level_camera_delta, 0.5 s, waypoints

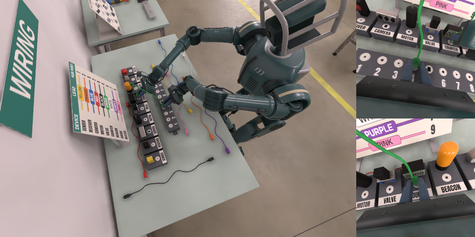R -287 875 647, -69 69 -24, -33 0 94, 15. L -122 875 568, -72 64 -26, -34 0 94, 15. Base. Camera 1740, -4 88 47, 100 5 0

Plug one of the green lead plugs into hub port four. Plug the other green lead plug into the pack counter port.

R500521500499499499485 L500521500500500500485 B500500500
